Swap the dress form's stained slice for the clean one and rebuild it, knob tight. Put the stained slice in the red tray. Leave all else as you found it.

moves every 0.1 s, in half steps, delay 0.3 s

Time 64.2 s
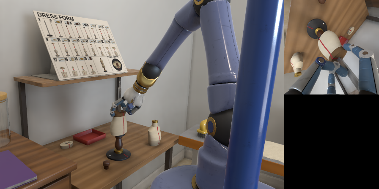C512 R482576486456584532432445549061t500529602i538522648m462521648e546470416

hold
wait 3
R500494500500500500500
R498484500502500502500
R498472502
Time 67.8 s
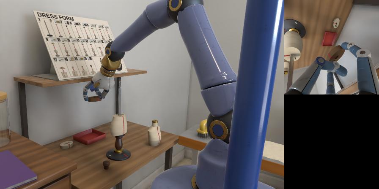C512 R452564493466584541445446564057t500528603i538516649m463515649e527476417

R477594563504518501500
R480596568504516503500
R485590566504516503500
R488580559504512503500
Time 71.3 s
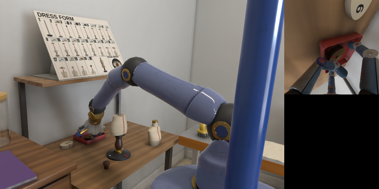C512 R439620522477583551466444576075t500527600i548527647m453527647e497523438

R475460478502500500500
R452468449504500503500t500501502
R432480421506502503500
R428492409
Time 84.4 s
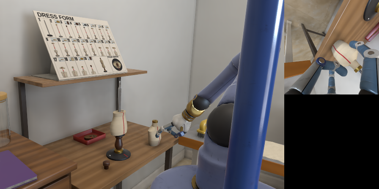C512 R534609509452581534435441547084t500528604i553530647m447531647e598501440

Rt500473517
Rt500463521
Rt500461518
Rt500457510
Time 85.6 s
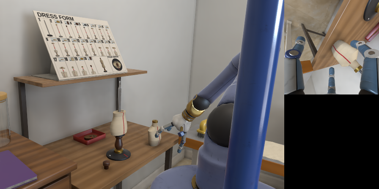C512 R534609509452581534435441547126t500412645i555531647m446532647e598501440

R476530520
R472536522t500502501
R470538523t500502501
R472534522
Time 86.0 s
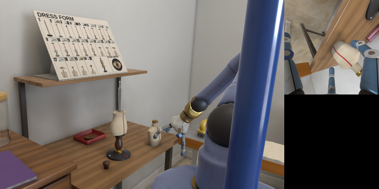C512 R532612511452581534435441547139t500394632i555531647m446532647e597503442

R477528518
R482522513
R486516510
R493508505
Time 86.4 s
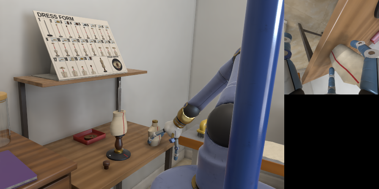C512 R525621516452581534435441547137t500396633i555531647m446532647e592510450

R498502502
hold
hold
Ri489494500m511493500
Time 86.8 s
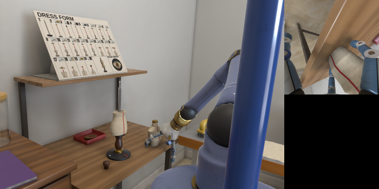C512 R523624518452581534435441547137t500396633i555531647m446532647e589513453

Ri478488500m521487500
Rm520488500
Ri483490500m517490500
Ri483490499m518491499
Ri482491499
Ri482493498
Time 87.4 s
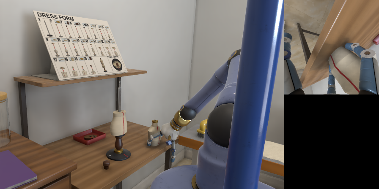C512 R523624518452581534435441547117t500396633i541524647m458523647e589513453

Rt500499499m517494498
Rt500498499
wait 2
R502496498
R500486498
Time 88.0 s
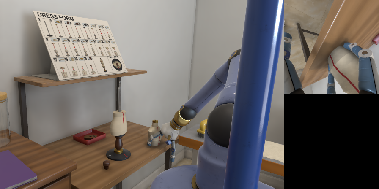C512 R523623518452580535435441547115t500395633i541521649m459521649e589513453

R498470500
R494456499
R488440498
R483426495
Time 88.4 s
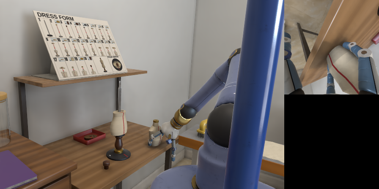C512 R523621518452581534435441547114t500394632i541518649m459518649e589512452

R477416494
R471410491502500502500
R469408489
R469408491
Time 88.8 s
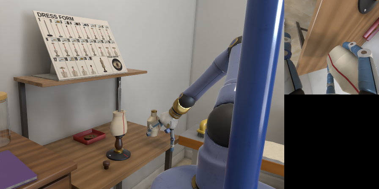C512 R520607517452581535435441547114t500394632i541518649m459517649e586502448

R467408488
R466408486
R466410484
R464410484
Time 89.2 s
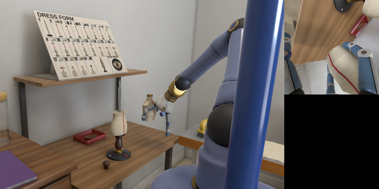C512 R513586515452580536435440547114t500394632i541518649m459517649e581489439

R463412481
R463412481502498502500
R461414477
R462416473500500502500
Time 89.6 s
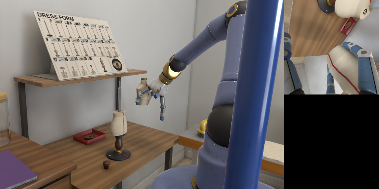C512 R505566512452580536435440547114t500394632i541518649m459517649e574479429

R459418469
R457426466
R458434462
R461448457
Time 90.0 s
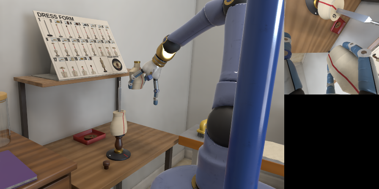C512 R497547506451579536436439547114t500394632i541518649m459517649e568471418

R465464455
R465482454
R471500455
R477512457
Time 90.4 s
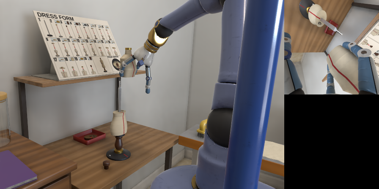C512 R488534497451579536436439547114t500394632i541518649m459517649e561467408

R485512471
R491508484
R495504493
hold
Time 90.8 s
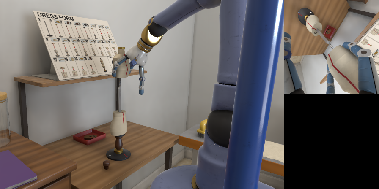C512 R482535487451579536436439547114t500394632i541518649m459517649e556464399

hold
R500498500
R500498500502500502500
R500502500
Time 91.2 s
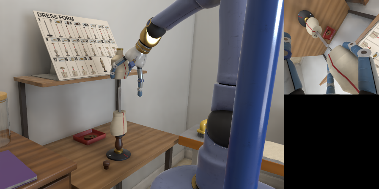C512 R481535486451579536436439547114t500394632i541518649m459517649e555464398

R502508502502498502500
R502512502502498502500
R502512500
R500512500
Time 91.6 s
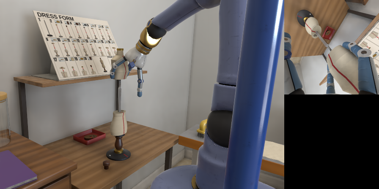C512 R481536486450578536437438546114t500394632i541518649m459517649e555464397

R500510500
hold
R500500500
hold
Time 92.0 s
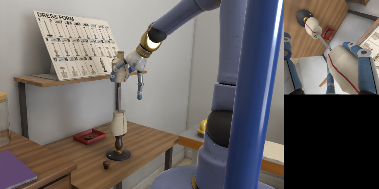C512 R481539486449578537437437545114t500394632i541518649m459517649e556464399

hold
R500508498
R500518498
R500524500
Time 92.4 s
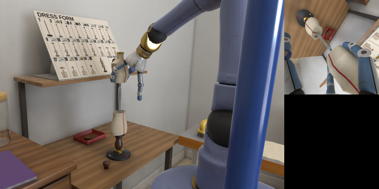C512 R481539486449578537437437545114t500394632i541518649m459517649e556464399

R500528502
R500532500500500498500
R502534500
R500542500
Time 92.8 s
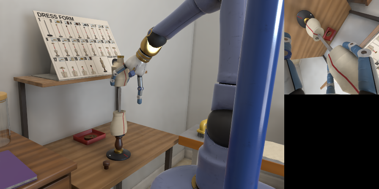C512 R481544486449578537437437545114t500394632i541518649m459517649e557465401

R500550500
R500554500
R500554500
R500544500
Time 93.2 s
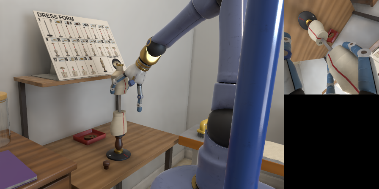C512 R481553486449578537436438545113t500394632i541517649m460517649e558466406

R500534500
R502524500
R500514500
R500508500
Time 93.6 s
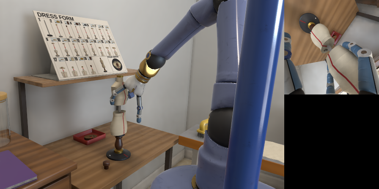C512 R481564486449578537436438545113t500394632i541517649m459516649e559469413

R500510500
R500514500
R500518500
R500516500
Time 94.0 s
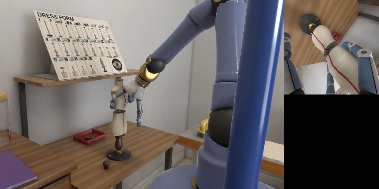C512 R481567486449578537436438545113t500394632i541517649m459517649e559470416

R500512500
R500508500
hold
hold
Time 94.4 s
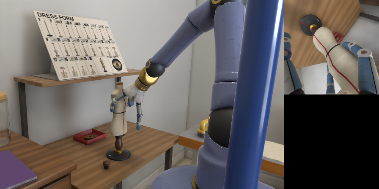C512 R481571486449578537436438545113t500394632i541517649m459516649e558471418

Ri510506500m490506500
Ri520512499m480512499
Ri523513498m477513498
Ri522515496m478515496
Ri513511498m487511498
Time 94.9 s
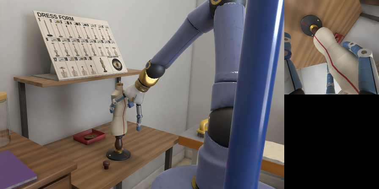C512 R481572486449578537436438545117t500394632i543519649m457518649e558471419

Ri504507499m495508499
Rt500501500i499503500m501504500
Rt500502501
Ri498501500
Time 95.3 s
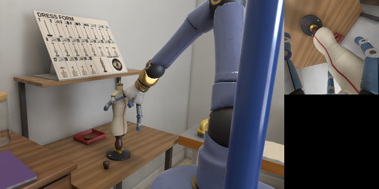C512 R481572486449578537436438545142t500394632i568535646m432535646e558471419

Rm501500500
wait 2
R512494492t500528513i495497500m505497500
R525490482t500533513i490494500m510495500
R540490468498494498500t500530510i490494500m510494500
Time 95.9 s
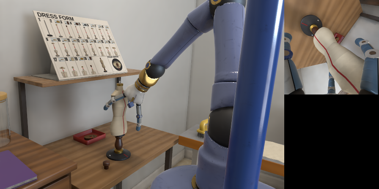C512 R481572486449578537436438545142t500396633i565538647m435537647e558471419

R550498454493484491500t500515503i490494500m510494500
R553522438487470480500t500508501i490494500m510494500
R545548427483456469500t500505500i489494500m511494500
R525564425482448460500t500505500i490494500m511494500
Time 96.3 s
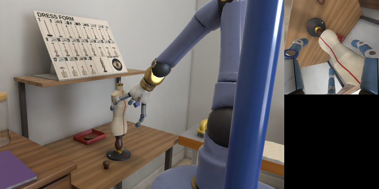C512 R488570481450579534434439544117t500428646i555532647m444532647e563469415

R504570428485446457500t500508500i490494500m511494500
R476562441491450460500t500511500i490494500m510494500
R448552459495454461500t500512500i490494500m510494500
R418544480499454461500t500511500i490494500m510494500
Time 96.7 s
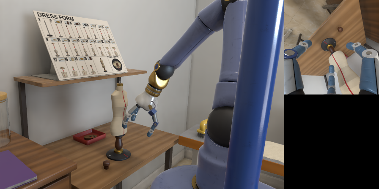C512 R496580466461591513413458527097t500435647i545526647m455526647e565470415

R399542497502454466500t500510500i496498500m504498500
R407544509504468476500t500511500i495498500m505498500
R427548514504482487500t500512500i497498500m503499500
R456544511t500512500
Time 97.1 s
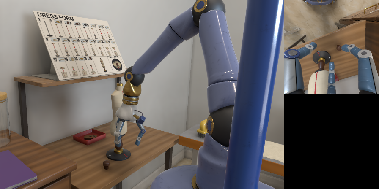C512 R483593456490600498401490488067t500449647i532518647m468518647e548476428

R479534505t500504499i494496499m506496499
R494518501t500514496i481489493m519489493
R498506500t500502500i499500500m501499500
Rt500502501i505503501m495503501
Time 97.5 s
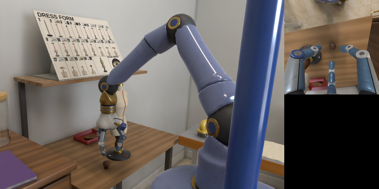C512 R470603459500600499403500475053t500463647i529517647m471517647e531488438

hold
hold
R500506500
R498518500
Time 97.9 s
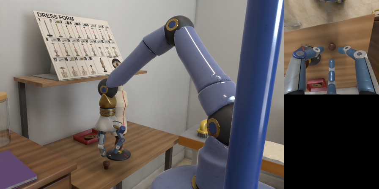C512 R469605459499600500403499475044t500467647i525514646m475515646e529490439

R496532499
R496540499
R496540499
R498534500
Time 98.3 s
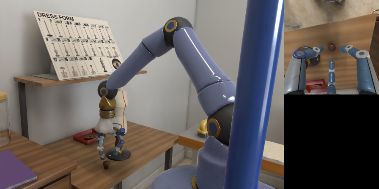C512 R469608459500600500403499475049t500467647i528516646m472516646e528491439

R500526500
R500516500
R500508500
hold
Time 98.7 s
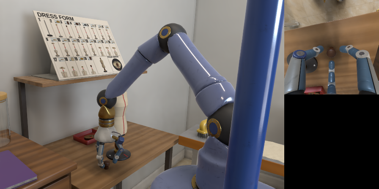C512 R468616458500600500403500475049t500467647i528516646m472517646e525495442

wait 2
Rt500506499i496498500m504497500
Rt500512499i491495500m509495500
Rt500512500i490494500m510494500
Rt500510500i490494500m510494500
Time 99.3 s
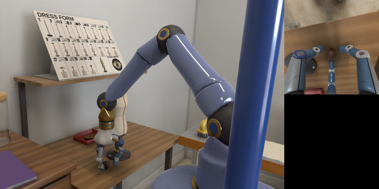C512 R468618458499600500403499475049t500467647i528516646m472517646e524497442

Rt500507498i490494496m511494496
Rt500501500i499499500m501499500
Rt500507497i491495496m509495496
Rt500516493i481490490m518490490
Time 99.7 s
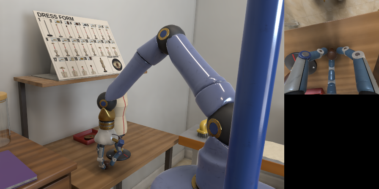C512 R468618458499600500403499475027t500479647i519511646m481511647e524497442

Rt500523487i472484481m528484481
Rt500521488i473485482m526485482
R500492500t500519490i475485484m524486484
R500480500t500518491i476486485m524487485
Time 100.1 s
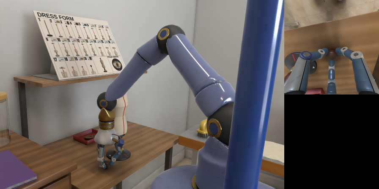C512 R468618458499600500403499475022t500482646i517510646m483509646e524497442

R498462500500492500500m523487485
R491438503500480500500i477486485m523487486e526478492
R481416505500468500500t500517491i477486486e528478493
R470400507500456498500
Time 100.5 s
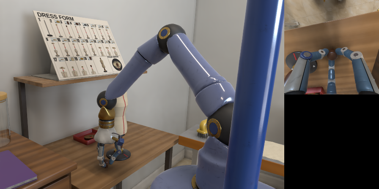C512 R468616458499600500403499475021t500483645i517510646m484509646e525495442

R466390510500446498500
R467388515500440500500i478486486m522488486
R473388516498436500500
R481388519498432500500
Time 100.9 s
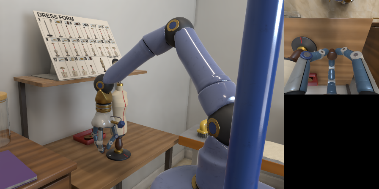C512 R464598459500600500412500453021t500483646i517510646m484509646e530490439

R490388523500430500500
R500388526500430500500
R513390531500432500500e515500505
R528394537500434500500e519500507
